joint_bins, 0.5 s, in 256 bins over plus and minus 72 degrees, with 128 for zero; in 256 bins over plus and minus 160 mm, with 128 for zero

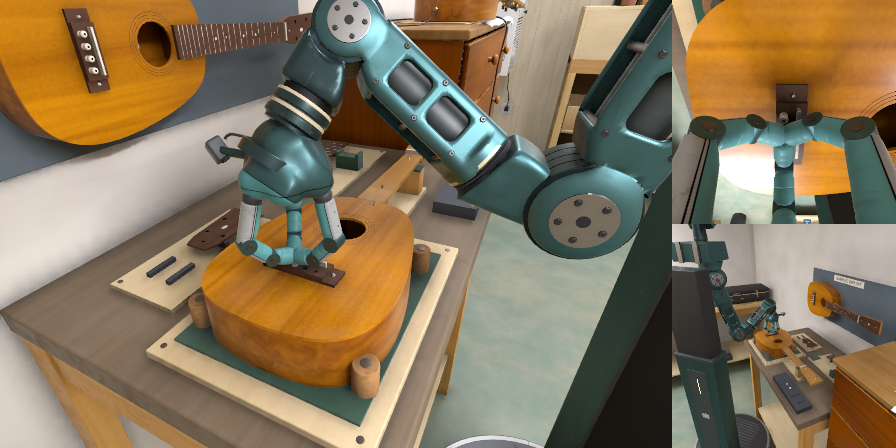R joints 36 9 120 31 -100 142, 400 -167 90, 1 -1 -100, -96 -27 -1, 0, tips 0 -6 135, 6 3 136, -6 4 135. Torso joints 745. Base. Camera 457 192 343, -25 -83 -50, -95 30 -2

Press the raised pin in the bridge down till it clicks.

128 132 136 129 118 134 17 128 128 128 128 128 128 128 128 128 128 128 128 128
